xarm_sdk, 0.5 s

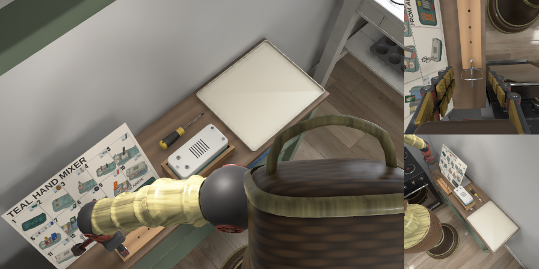R 273 497 159, 0 1 -100, -93 -37 -1, 66. Base. Camera -38 339 1439, 39 -13 -91, -33 -94 -1
arm.set_servo_cartesian([273.4, 497.5, 159.3, -179.6, 0.3, -68.3])
arm.set_gripper_position(423)
base.move(0.0, 0.0, 0.0)

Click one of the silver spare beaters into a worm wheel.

arm.set_servo_cartesian([273.0, 497.2, 158.5, -179.6, 0.3, -68.3])
arm.set_gripper_position(165)
base.move(-0.1, -0.1, 0.0)
